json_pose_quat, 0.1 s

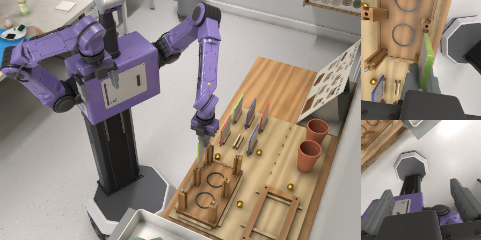R 374 -200 601, 0 0 -100, 0 -100 0, 94. L 480 132 234, 0 0 -100, -88 -47 0, 11. Base. Camera 1305 -550 1454, -57 40 -72, 58 81 -1
{"right": {"position": [0.374, -0.200, 0.601], "rotation": [0.000, -1.000, -0.001, -0.001], "gripper": 0.094}, "left": {"position": [0.480, 0.132, 0.234], "rotation": [0.000, 0.857, -0.516, 0.000], "gripper": 0.011}, "base": [0.000, 0.000, 0.000]}

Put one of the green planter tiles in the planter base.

{"right": {"position": [0.374, -0.200, 0.600]}, "left": {"position": [0.479, 0.132, 0.214], "rotation": [0.001, 0.857, -0.516, 0.002], "gripper": 0.000}}
